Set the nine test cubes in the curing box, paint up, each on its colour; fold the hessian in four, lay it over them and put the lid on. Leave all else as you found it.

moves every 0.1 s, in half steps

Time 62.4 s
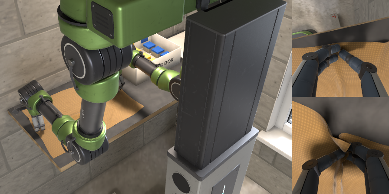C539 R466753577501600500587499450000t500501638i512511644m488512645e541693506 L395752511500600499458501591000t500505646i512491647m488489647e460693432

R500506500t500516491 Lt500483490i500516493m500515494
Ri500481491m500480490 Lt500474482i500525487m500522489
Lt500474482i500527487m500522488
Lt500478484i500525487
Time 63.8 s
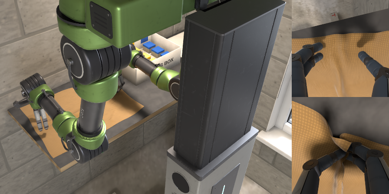C539 R466753577501600500587499450000t500502638i512512645m488512645e541694506 L397746515500600499458501591077t500548646i512455648m488454647e460693433

L517492518t500505499
L510496508
L504498501
L503504499
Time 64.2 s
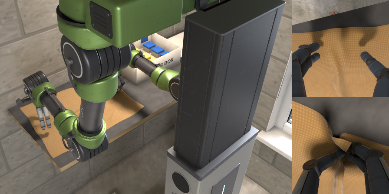C539 R466753577501600500587499450000t500502638i512512645m488512645e541694506 L399745517501600499458501591084t500551646i512451647m488450647e460693434

L501518498
L500532500
L500540500
L502536501
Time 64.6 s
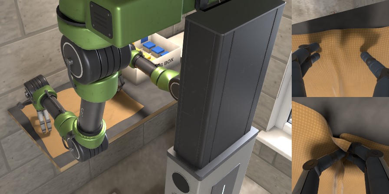C539 R466753577501600500587499450000t500502638i512512645m488512645e541694506 L399751517501600499458501591084t500551646i512450647m488450647e460693434

L503524499
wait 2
Rm500479490
hold
Lt500495500i500505500m500505500
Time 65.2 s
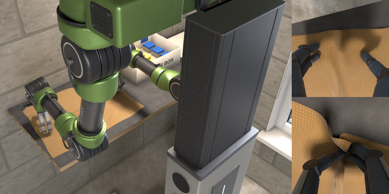C539 R466753577501600500587499450000t500502638i512512645m488512645e541693506 L399752517500600499458501591082t500550645i512450646m488451646e460693434

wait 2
Lt500495500i500506500m500506500
Lt500494500
hold
Lt500494500i500501500m500506500
hold
Lt500494500
hold
Lt500494501
Lm500506501
hold
Lt500495500
Lm500505500
Lt500500499
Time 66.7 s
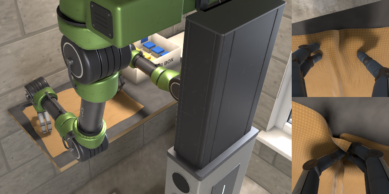C539 R466753577501600500587499450000t500502638i512512645m488512645e541693506 L399752517501600499458501591074t500544645i512452646m488455646e460693434

Lt500501500
Lm500505500
Lm500501500
Lt500486499i500512501m500511500
Lt500472495i500522499m500521498
Lt500463490i500530496m500529495
Lt500469489i500532494m500529494
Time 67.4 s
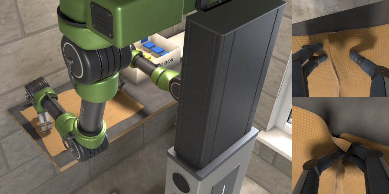C539 R466753577501600500587499450000t500502638i512512645m488512645e541693506 L399752516501600498458502591038t500521642i512460646m488472645e460693434

Lt500478491i500533493m500523494
L499502502t500486495i500524494m500518495
Lt500513511i500495505m500489506
Lt500519511i500494506m500485506
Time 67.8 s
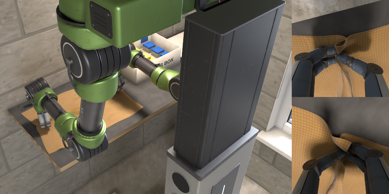C539 R466753577501600500587499450000t500502638i512512645m488512645e541694506 L399753517501600499458501591000t500503636i512488642m488489642e460693434

Lt500507506i500499503m500499503
Lt500486493i500512496m500515495
Lt500474485i500519491m500524490
Lt500477487i500518492m500522491
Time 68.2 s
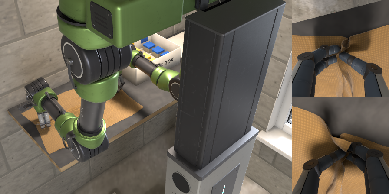C539 R466753577501600500587499450000t500502638i512512645m488512645e541694506 L399753517501600499458501591000t500504639i512491643m488491643e460693434

Lt500484491i500515494
hold
Lt500484491m500517493
L500500500t500483491i500516493
R498484499 L497480501502502501500t500483490m500517492
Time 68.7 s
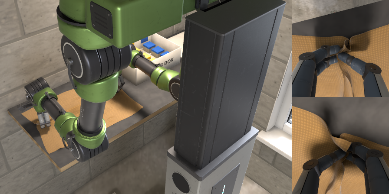C539 R466753577501600500587499450000t500502638i512512645m488512645e541693506 L399753517501600499458501591000t500504640i512492643m488492644e460693434

R493458502 L492454504t500482490m500518492
R483422507 L487418508i500517492
R478392509501500503500t500516490 L482392511502500501500
R475376511 L479378512t500482489m500518491
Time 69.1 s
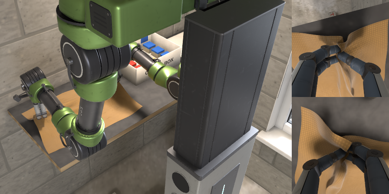C539 R463740578501600500587500450000t500502638i512512645m488511645e539693507 L396739518500600500459500591000t500503640i512492644m488493644e459693435

R475372513501498503500 L479374512502502501500t500481489
R468376519 L475376519502502501500
R463380528501498503500 L468378525502502501500
R456388538 L457386538504500501500i500518492
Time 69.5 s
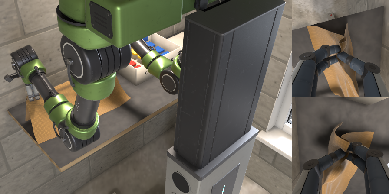C539 R458718582499600501587501451000t500502638i512512645m488511645e533690513 L391718522500600502460498592000t500503640i512491644m488492644e453690441

R447396550501500504500 L450394548i500518491
R440408560 L442408559504500501500
R438420565501500504500 L440420564504502501500i500519491
R447440556503500505500 L449442557503502503500
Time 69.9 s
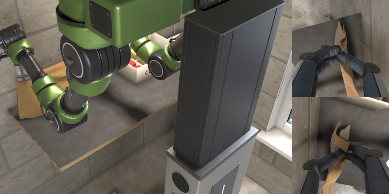C539 R447703592497600501587503451000t500502638i512512645m488511645e522682524 L381703532499600504460496592000t500503640i512492644m488492644e443682452

R464462538 L466462539505502504500
R494492506503500505500 L496492507t500481488m500519490
R520518477504498506500 L522518478506500502500
R545542450 L546542450506500502500
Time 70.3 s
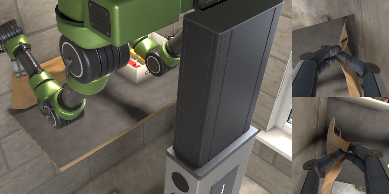C539 R446703594494600503587506452000t500502638i512512645m488511645e520680527 L380702534498600506461493592000t500503640i512492644m488493644e440680455

R558554435504500506500 L560554436508500503500
R568558424503500505500 L570558424
R574556418503500505500 L574558418506500502500
R578552412503500505500 L578554412506500502500
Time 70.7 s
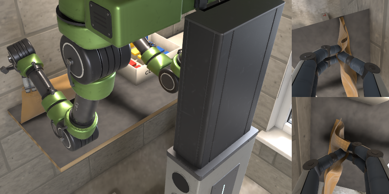C539 R457712581491600505587510452000t500502638i512512645m488511645e532689514 L392712521496599510461489591000t500503640i512492644m488493644e452689441

R581548411503500505500 L581550409508500503500
R580550413504500508500 L578550412507500504500
R577556416504500508500 L575556416505500504500
R572566423 L569566422506500502500
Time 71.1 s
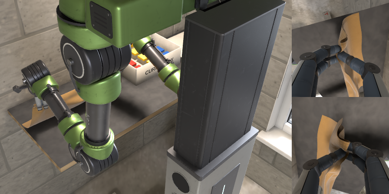C539 R471721566487599507587515452000t500502638i512512645m488511645e549696497 L405721506494599514461485591000t500503640i512492644m488493644e468696423

R566574429503500505500 L564576429506500502500
R561578432503500505500 L561580432508500503500
R560580434504500508500 L560580434
R561576432 L561576432506500502500
